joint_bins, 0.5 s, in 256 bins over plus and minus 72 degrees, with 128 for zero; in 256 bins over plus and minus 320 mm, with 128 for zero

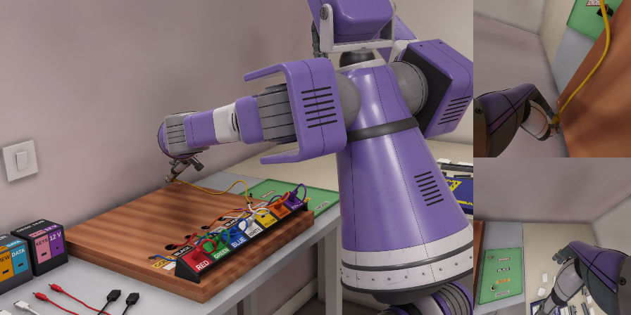R joints 135 27 -98 18 -87 105 -171, 561 -368 437, -44 18 -88, 83 -29 -47, 96, tips 15 -12 123, 21 106 124, 4 106 125, -13 107 122. L joints 92 14 -94 45 54 -25 -17, 740 93 83, 54 36 -76, -55 84 0, 3, tips 15 -34 124, 15 -62 126, 7 -44 64, -10 -42 56. Torso joints 491. Base. Camera -771 824 645, 80 -52 -29, -55 -83 -5

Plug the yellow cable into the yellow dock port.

128 128 128 129 128 128 129 255 128 128 128 128 128 128 128 128 128 128 128 128 129 130 129 133 125 125 131 0 128 128 128 128 128 128 128 128 128 128 128 128 128 128 128 128
